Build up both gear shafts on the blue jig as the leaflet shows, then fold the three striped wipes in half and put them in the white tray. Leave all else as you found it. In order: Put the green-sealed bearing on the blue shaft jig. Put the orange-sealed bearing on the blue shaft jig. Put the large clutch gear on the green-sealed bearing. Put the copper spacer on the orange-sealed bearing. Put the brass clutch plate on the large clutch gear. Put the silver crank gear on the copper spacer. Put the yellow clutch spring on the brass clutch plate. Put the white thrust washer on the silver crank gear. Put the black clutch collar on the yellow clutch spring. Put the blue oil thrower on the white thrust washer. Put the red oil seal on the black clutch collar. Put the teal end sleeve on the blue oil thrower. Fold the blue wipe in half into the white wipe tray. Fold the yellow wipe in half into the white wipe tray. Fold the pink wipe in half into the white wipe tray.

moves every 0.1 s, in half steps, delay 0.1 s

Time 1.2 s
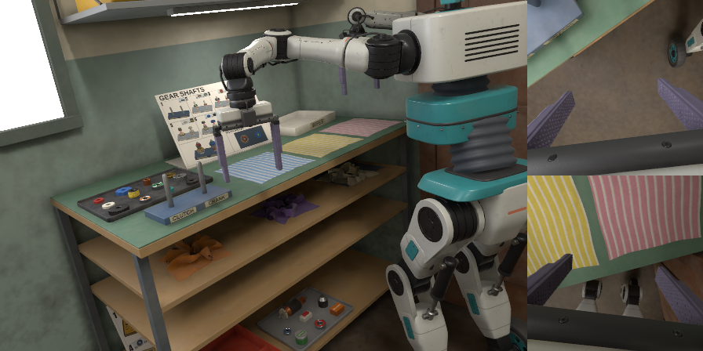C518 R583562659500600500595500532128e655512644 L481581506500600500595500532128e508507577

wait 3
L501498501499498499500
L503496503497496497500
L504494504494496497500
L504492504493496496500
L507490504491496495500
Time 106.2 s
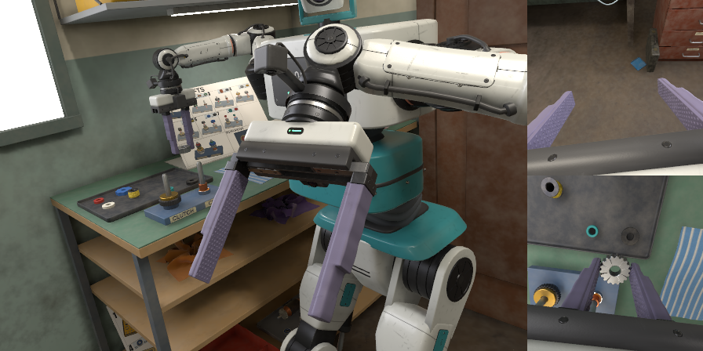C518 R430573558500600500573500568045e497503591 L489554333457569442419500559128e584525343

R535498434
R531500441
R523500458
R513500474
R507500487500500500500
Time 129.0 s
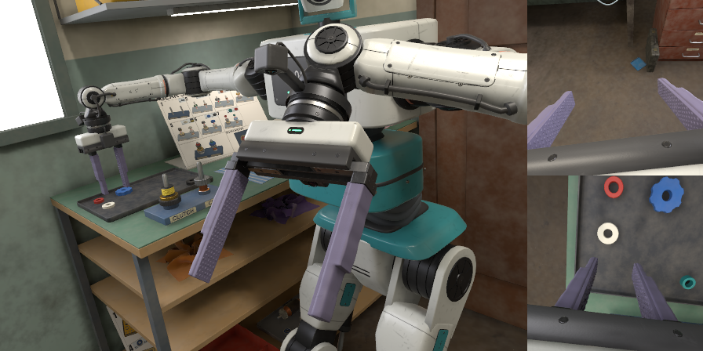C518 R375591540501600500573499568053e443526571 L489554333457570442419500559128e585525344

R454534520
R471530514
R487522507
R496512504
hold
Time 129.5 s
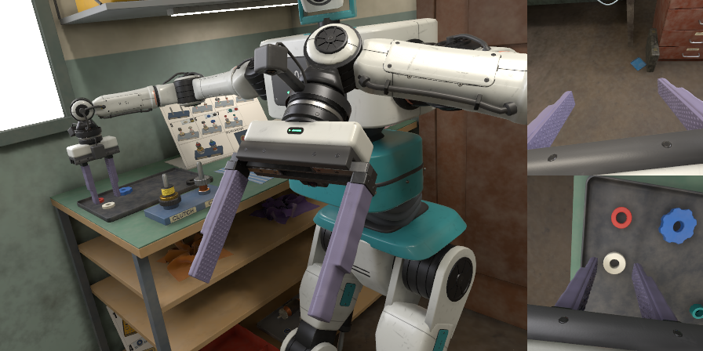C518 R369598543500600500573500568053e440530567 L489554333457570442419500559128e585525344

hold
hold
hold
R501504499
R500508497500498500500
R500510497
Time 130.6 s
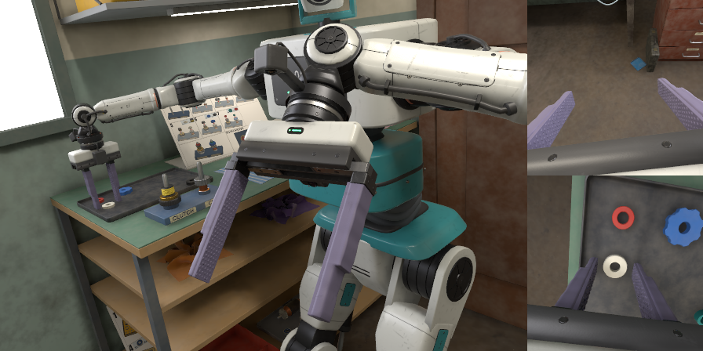C518 R369602543500600500573500569053e440531567 L489554333457570442419500559128e585525344

R500508500
hold
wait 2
R499500499500500500495
hold
hold
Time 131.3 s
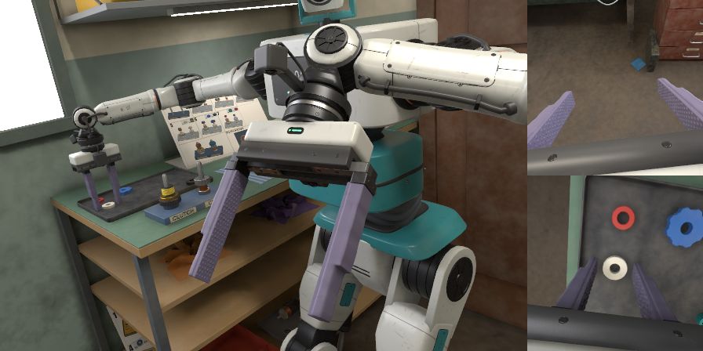C518 R369603543500600500573500569053e440531567 L489554333457570442419500559128e585525343

hold
R500500500500500500495
hold
R500500500500500500495
hold
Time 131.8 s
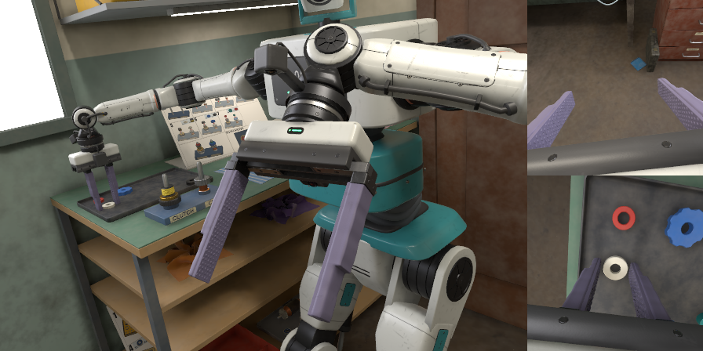C518 R368603543500600500573500569038e440531567 L489554333457570442419500559128e585525343

R500500500500500500495
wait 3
R500500500500500500495
hold
hold
R500478500
R501456501
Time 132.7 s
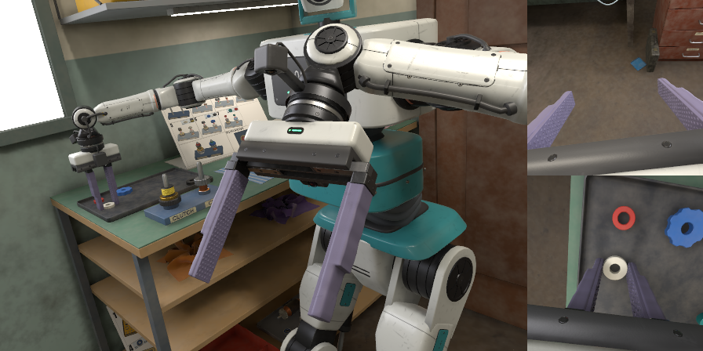C518 R369603543500600500573500569036e440531567 L489554333457570442419500559128e585525343

R504434501499500499500
R511420500
R528420499
R549430497
R568448495
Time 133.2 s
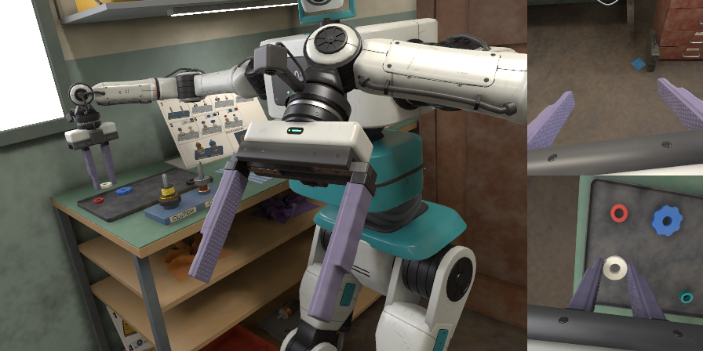C518 R373583543500600500573500569036e443525572 L489554333457570442419500559128e585525343

R580466493
R586474493
R587478492e561462541
R590482492e562470536
R590486492
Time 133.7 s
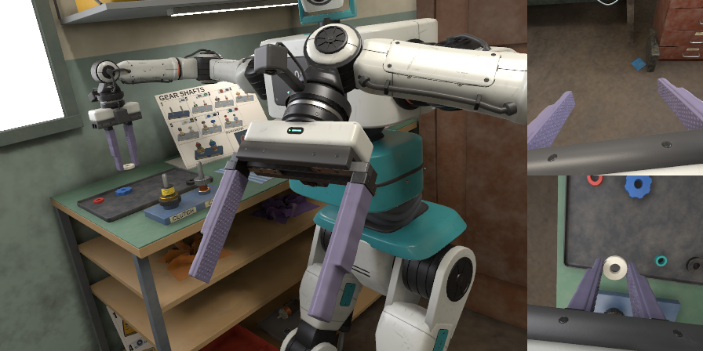C518 R396574541499600500573500569036e460514583 L489554333457570442419500559128e585525343

R590492492
R590496492
R590498492
R587500492
R582502492499502499500
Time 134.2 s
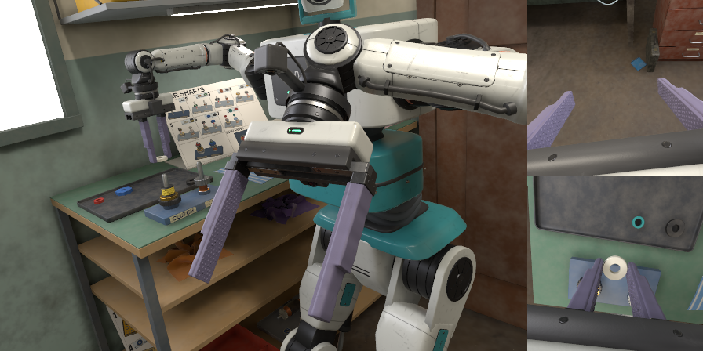C518 R423572539500600500573500569036e478507590 L489554333457570442419500559128e585525343

R572502494e556494511
R554500496
R532500498
R516502498
hold
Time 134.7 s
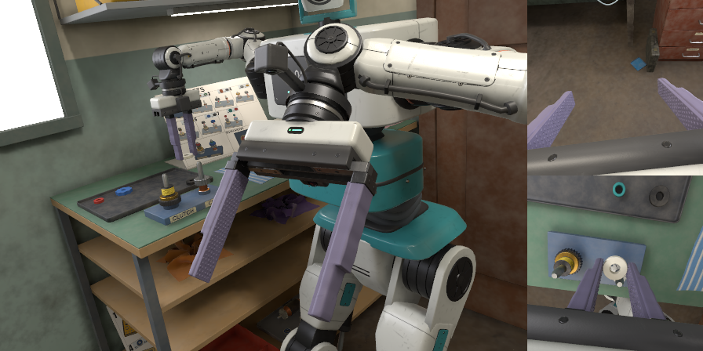C518 R435572538500600500573500568036e488505591 L489554333457570442419500559128e585525344

hold
hold
R510500495
R521500489
R528500485
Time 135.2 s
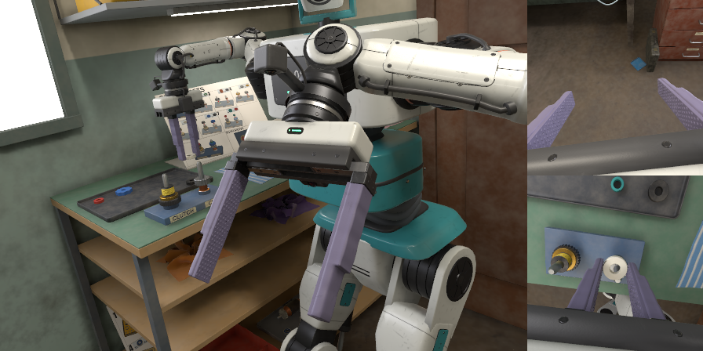C518 R439572536500600500573500568036e489505592 L489554333457570442419500559128e585525344

R529502484500498500500
R519506488
R510508493
hold
hold
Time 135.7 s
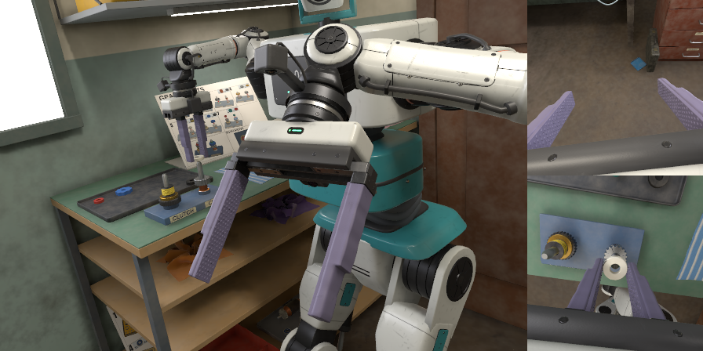C518 R443574534500600500573500569036e491505592 L489554333457570442419500559128e585525344

hold
R500504500
R501508501
R501510501500502500500
R500510500
R500510500
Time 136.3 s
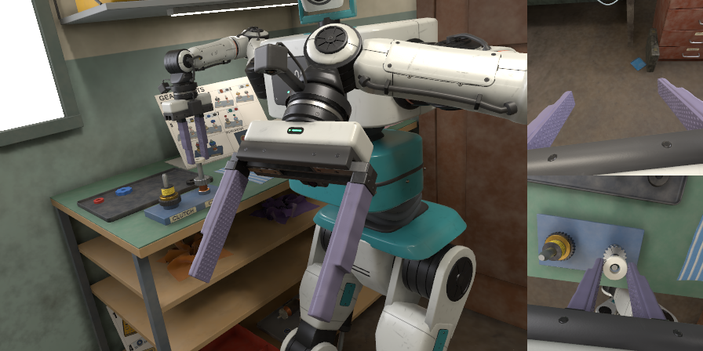C518 R443576534500600500573500568036e491505592 L489554333457570442419500559128e585525344

R500510500
R500510500
R500510500
R500512500
R500512500
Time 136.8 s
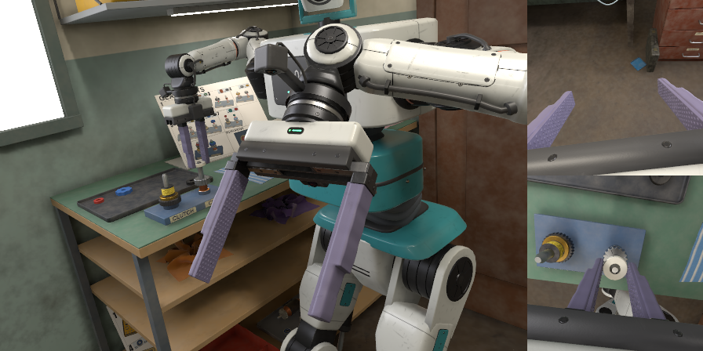C518 R443579534500600500573500568036e491505592 L489554333457570442419500559128e585525344

R499510501
R499508501
R499510501
R500512500
R500510500
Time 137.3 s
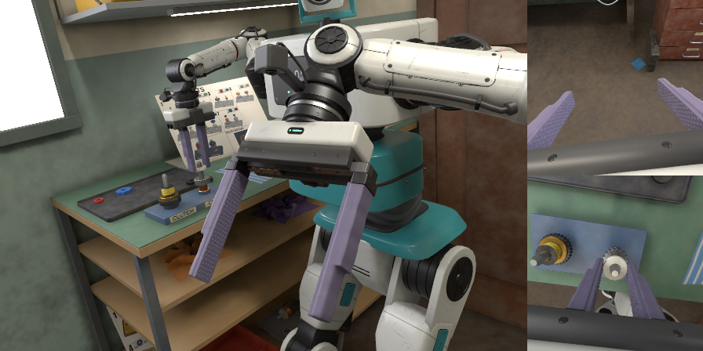C518 R443582534500600500573500568036e490504591 L489554333457570442419500559128e585525344

R500510500
R500510500
R500510500
R500510500
R500510500
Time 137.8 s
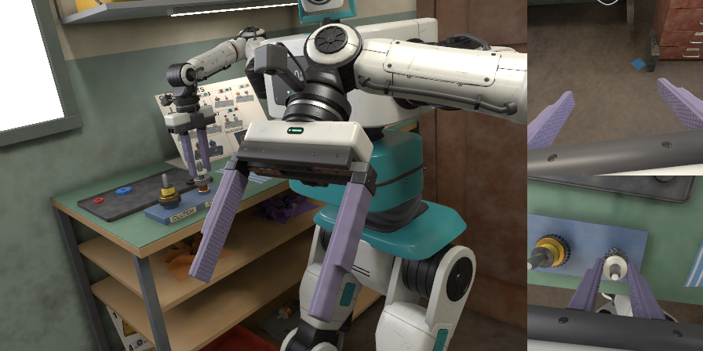C518 R443584534500600500573500568036e489504591 L489554333457570442419500559128e585525344

R500512500
R499512501
R499508501
R499506501
R499506501
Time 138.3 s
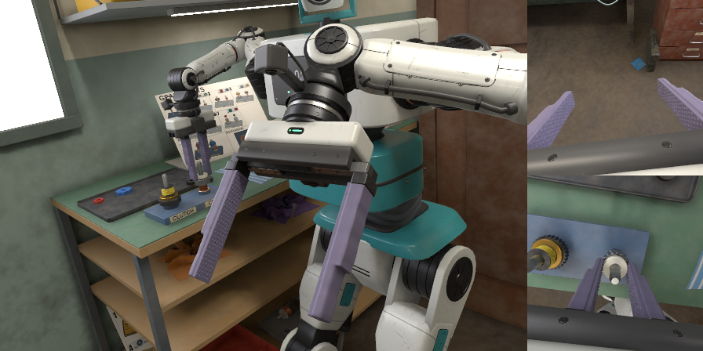C518 R443587534500600500573500568036e489504591 L489554333457570442419500559128e585525344

hold
R500504500
R500506500
R499508501
R500500500
hold
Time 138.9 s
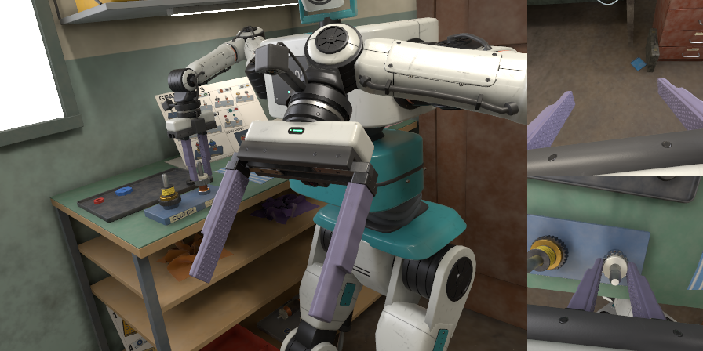C518 R443587534500600500573500568036e489504591 L489554333457570442419500559128e585525344

hold
hold
hold
hold
R500500500500500500512
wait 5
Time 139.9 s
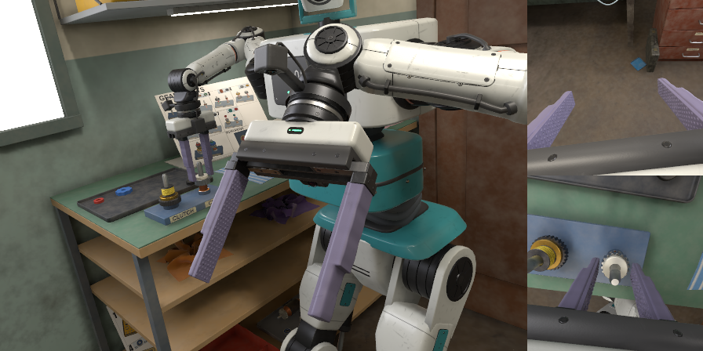C518 R443587534500600500573500568048e489504591 L489554333457570442419500559128e585525344

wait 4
R499484501
R495470506501498501504
R478472523
R463484542500500500507
R459496555
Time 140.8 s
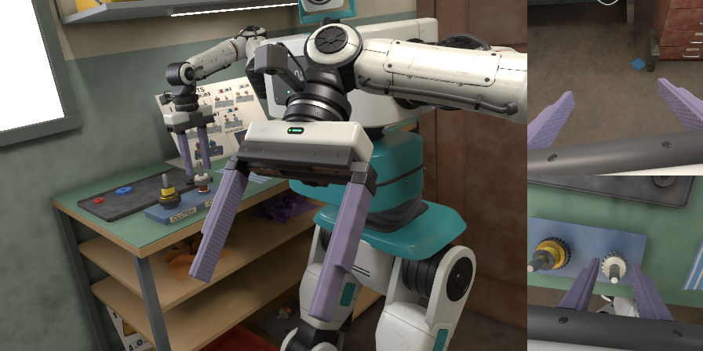C518 R438582539499600500573500569055e491503591 L489554333457570442419500559128e585525344

R465506560
R474512563
R479518566e520504502
R482522566
R485524566
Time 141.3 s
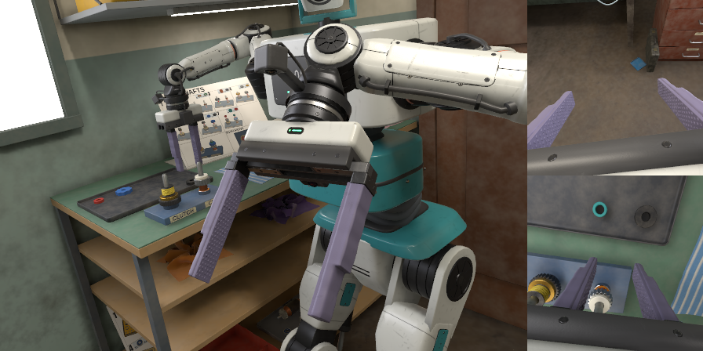C518 R431585555500600500573500569055e496503592 L489554333457570442420500559128e585525343

R486526564
R488528563
R489532553
R490534540
R491530524
